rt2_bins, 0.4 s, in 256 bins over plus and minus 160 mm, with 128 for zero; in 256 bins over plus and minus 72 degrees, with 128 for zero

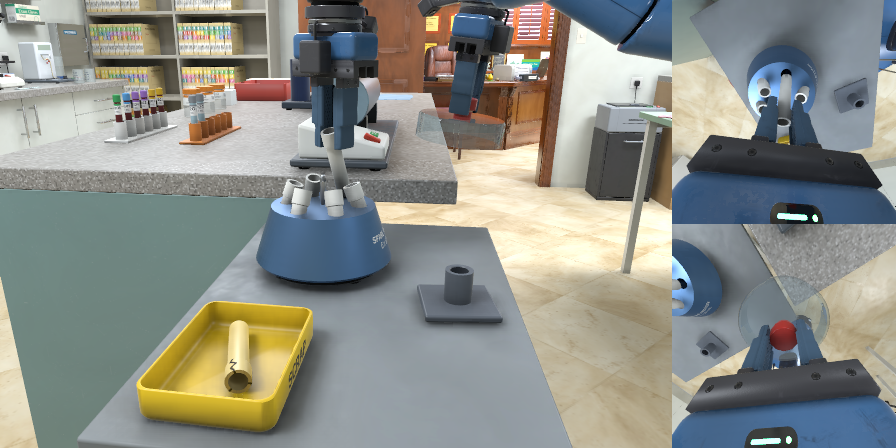R 477 -180 192, 12 0 -99, -13 -99 -2, 35. L 601 24 166, 1 0 -100, -96 29 -1, 21. Base. Camera 345 634 271, 37 -88 -31, -92 -38 0

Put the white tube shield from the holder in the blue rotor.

0 128 128 128 128 128 128 255 127 126 121 128 128 128 255 128 128 128
